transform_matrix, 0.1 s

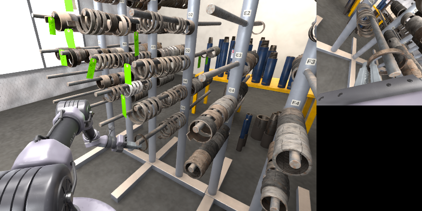R 646 -126 695, 29 -86 -41, -32 -49 81, 9. Camera -164 -201 1322, 91 -4 -41, -3 -100 2
matrix: 0.900 -0.322 0.293 0.646 0.105 -0.492 -0.864 -0.126 0.422 0.809 -0.409 0.695; gripper: 0.009

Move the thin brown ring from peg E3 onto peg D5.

matrix: 0.885 -0.318 0.339 0.674 0.151 -0.493 -0.857 -0.147 0.440 0.810 -0.388 0.691; gripper: 0.000
